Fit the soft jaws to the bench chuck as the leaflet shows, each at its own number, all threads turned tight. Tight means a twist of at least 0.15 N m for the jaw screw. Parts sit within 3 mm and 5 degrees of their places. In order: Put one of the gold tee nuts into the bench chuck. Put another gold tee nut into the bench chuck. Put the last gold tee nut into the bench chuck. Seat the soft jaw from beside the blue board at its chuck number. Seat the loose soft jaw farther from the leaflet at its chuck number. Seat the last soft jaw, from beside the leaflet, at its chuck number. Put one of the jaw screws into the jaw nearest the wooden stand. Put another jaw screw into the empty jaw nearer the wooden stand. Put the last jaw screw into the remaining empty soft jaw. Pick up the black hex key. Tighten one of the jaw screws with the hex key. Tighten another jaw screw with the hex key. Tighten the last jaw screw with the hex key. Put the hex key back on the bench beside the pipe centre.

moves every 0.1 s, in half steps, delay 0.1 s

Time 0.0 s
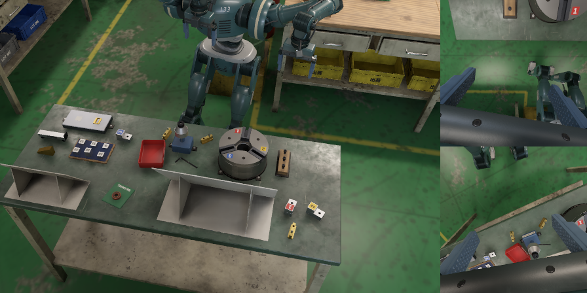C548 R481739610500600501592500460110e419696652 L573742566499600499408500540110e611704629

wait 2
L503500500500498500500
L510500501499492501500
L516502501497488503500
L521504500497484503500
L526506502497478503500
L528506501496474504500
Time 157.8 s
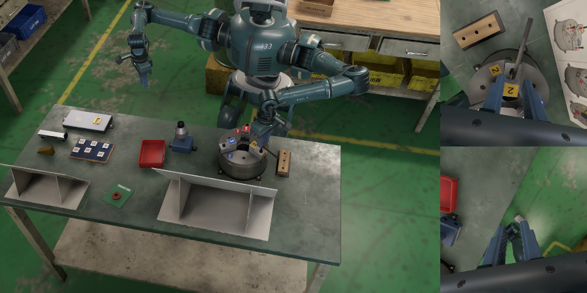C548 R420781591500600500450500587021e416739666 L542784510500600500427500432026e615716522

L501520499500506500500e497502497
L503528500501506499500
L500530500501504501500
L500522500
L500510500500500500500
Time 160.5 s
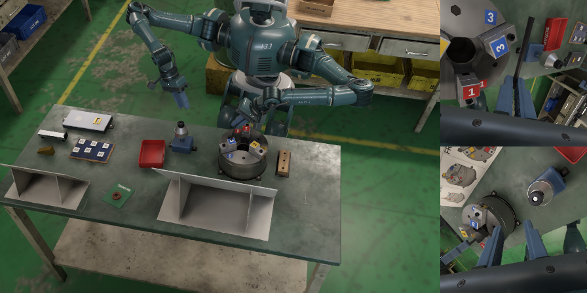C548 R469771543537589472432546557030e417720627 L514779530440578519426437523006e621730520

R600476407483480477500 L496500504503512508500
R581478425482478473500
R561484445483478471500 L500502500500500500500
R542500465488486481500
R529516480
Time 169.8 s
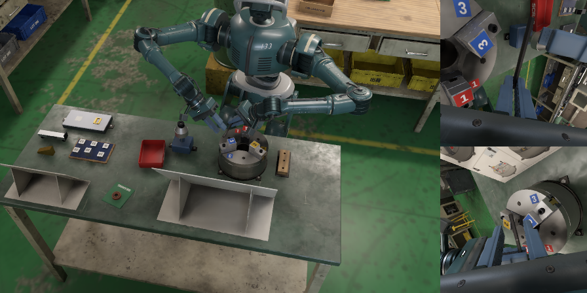C548 R504776518563571469435570529030e427729598 L512779531436571531437429531006e621736519

R507510495500500500500
hold
hold
R500500500500500500470
hold
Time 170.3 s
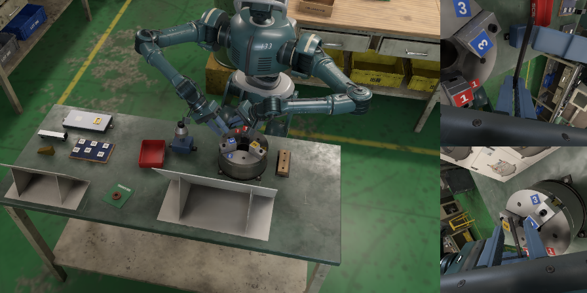C548 R506778517563571470435570530030e428730596 L512779531436571531437429531006e621736519

hold
hold
hold
hold
hold
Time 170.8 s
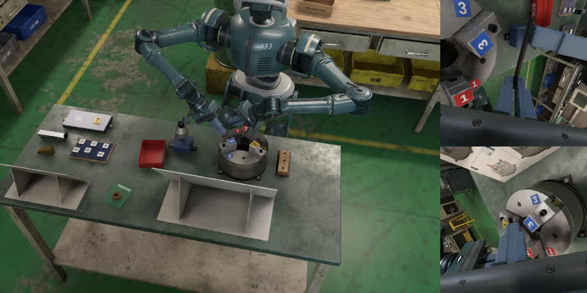C548 R506778517563571470435570530000e428730596 L512779531436571531437429531006e621736519

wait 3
R500498500
hold
R500498500
hold
hold
R500500500500500500530
hold
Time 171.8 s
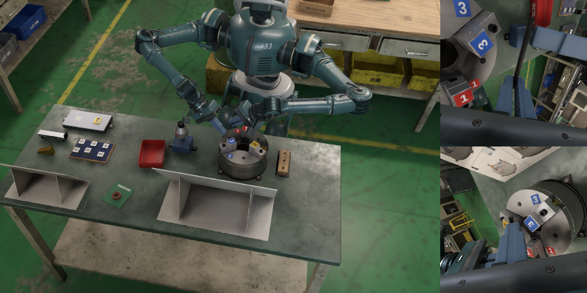C548 R506777517563571470435570530000e428730596 L512779531436571531437429531006e621736519

hold
hold
hold
hold
R494494503
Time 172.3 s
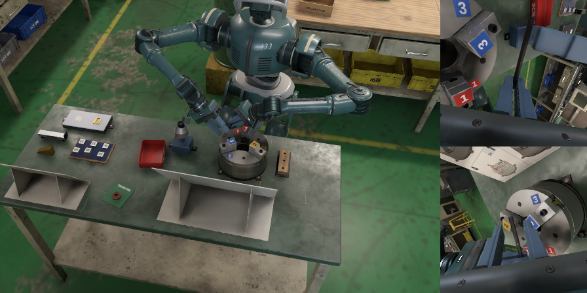C548 R506777517563571470435570530030e428730596 L512779531436571531437429531006e621736519

R486484506
R479476508
R473474506
R470476503
R476480500
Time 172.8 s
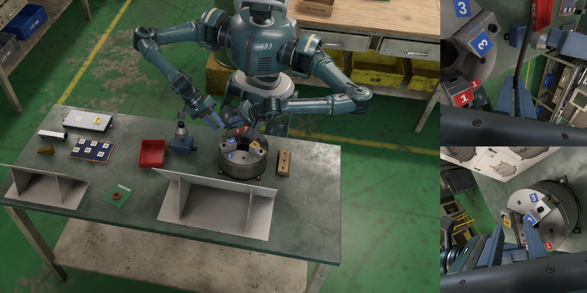C548 R501772518564571470435570530030e426729599 L512779531436571531437429531006e621736519

R484486499
R494494500
hold
hold
R519514503
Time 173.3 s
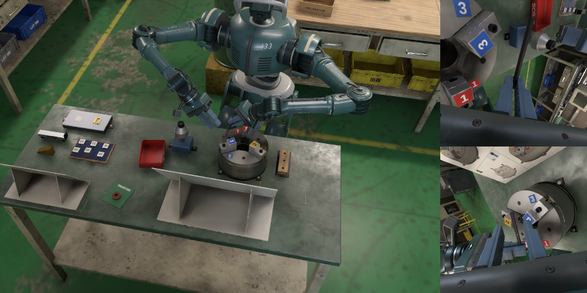C548 R498770518564571470435570530030e425729600 L512779531436571531437429531006e621736519

R536526505
R547538505
R545538501
R535532497
R521522495
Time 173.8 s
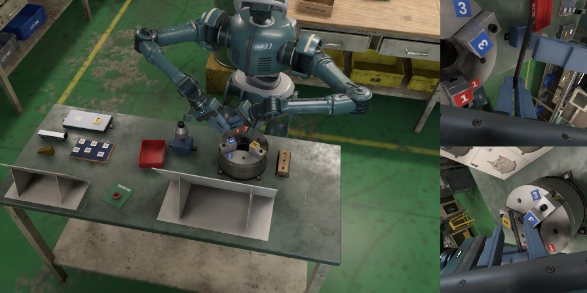C548 R508778519563571470435570530030e427730597 L512779531436571531437429531006e621736519

R510510495
hold
hold
R499500499497500500470
hold
R499500501500500500500
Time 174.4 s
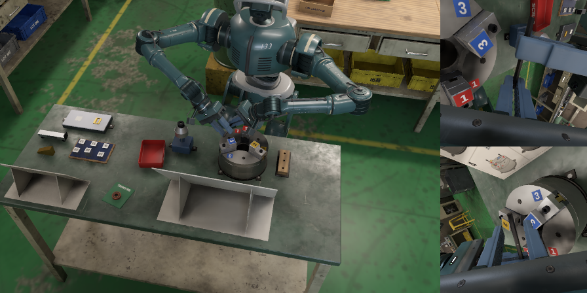C548 R510780518563571469435570529028e429730594 L512779531436571531437429531006e621736519

hold
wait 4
L500500500500500500517
hold
hold
hold
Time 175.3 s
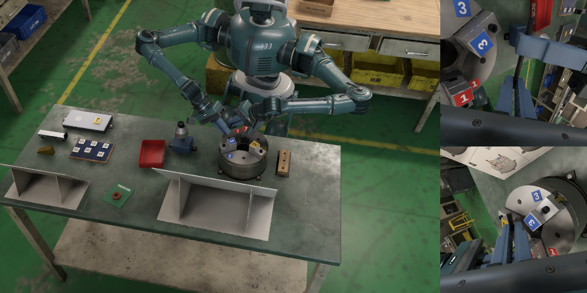C548 R509780518563571469435570529005e429730595 L512779531436570531437429531006e621736519

hold
hold
hold
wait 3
L508492497
L515484492
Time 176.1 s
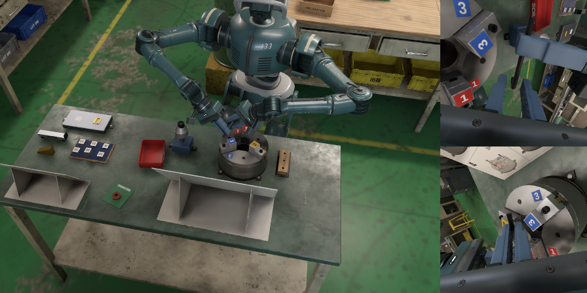C548 R509780518563571469435570529005e429730595 L512779531436570531437429531023e621736519

L521476489
R500500500501496501500 L526476486500498497500
R494502503503482511500 L540488483494488486500
R483502506507462522500 L558502477489478474500
R461502510507442534500 L586510470487474467500
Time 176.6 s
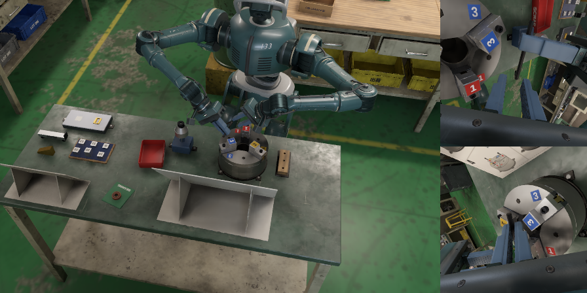C548 R509780519563573474432568526005e429731593 L519774528438573528433432530023e627734522

R435500512508428542500 L613512462489474468500e563486544
R413500510502422548500 L627514459490478469500e570500550
R400500506494418548500 L630512458493480472500e572514555
R395506502487420547500 L628512460494480473500e563520555
R401512499481420545500e510476498 L630512461496480472500
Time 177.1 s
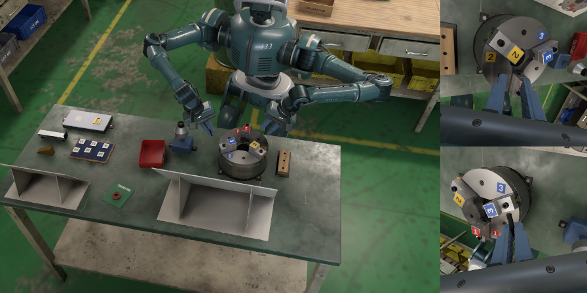C548 R491780521536593508411537474005e439727585 L547777519457590509412456518023e643733534

R423520495475420542500e498480509 L631512463497480470500
R446532494473428535500e488486516 L630510461497480470500
R473560494481456521500 L628510463499478469500
R490586496493484507500 L620510466501476466500
R499604499 L588508475501476466500
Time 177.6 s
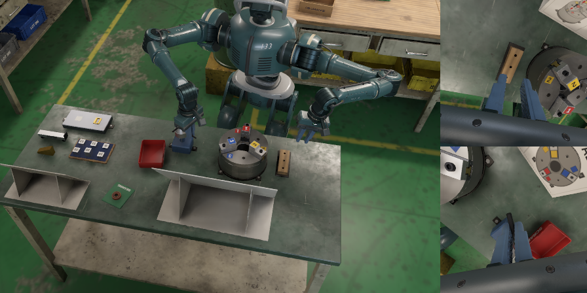C548 R473788520500600500439500421005e438724586 L582780509480598500402480500023e656739547

R500610500500500500500 L557504485503478470500
R500608500 L525500493501488482500
R500604500 L507500498
R501594499
R499578499
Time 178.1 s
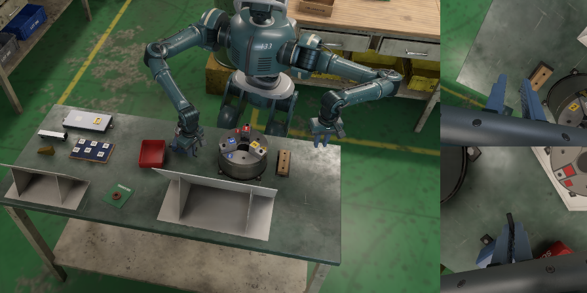C548 R473816520500600500440500420005e438739583 L595781506500600500401500486023e656740547

R500550500 L500500500
R500526500
R500514500
R500512500
hold
